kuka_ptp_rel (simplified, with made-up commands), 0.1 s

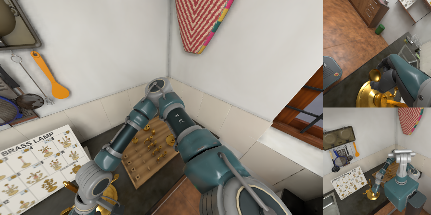R joints 97 22 -117 126 83 -31 -8, 286 101 167, 4 -1 -100, -35 94 -2, 24, tips 15 19 124, 15 71 125, 7 45 63, -10 42 56, -22 42 51. Torso joints 864. Base. Head -40 38. Camera 120 -58 702, 60 -51 -62, -64 -77 0

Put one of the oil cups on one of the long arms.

GRIP(9.8)
SET_thumb({thumb_x -1.0, thumb_y -9.0, thumb_z 1.0})
SET_index({index_x -1.0, index_y 8.0, index_z 1.0})
